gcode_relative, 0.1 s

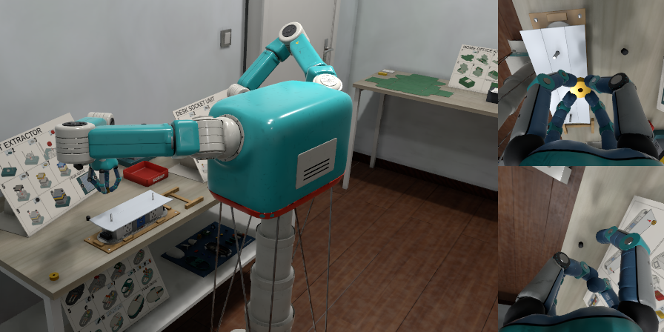R 376 -222 146, 0 0 -100, 94 -34 0, 0, tips 0 18 98, 33 0 123, 0 19 87, -33 0 123. L 422 337 156, 0 0 -100, 69 73 0, 18, tips 0 15 121, 16 0 121, 0 -17 122, -16 0 122. Base. Camera -849 1152 912, 59 -70 -41, -75 -66 4

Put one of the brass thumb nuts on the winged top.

T2 G91 G1 X-3.1 Y-26.6 Z0.0 A0.2 B0.2 C5.7 S3.4
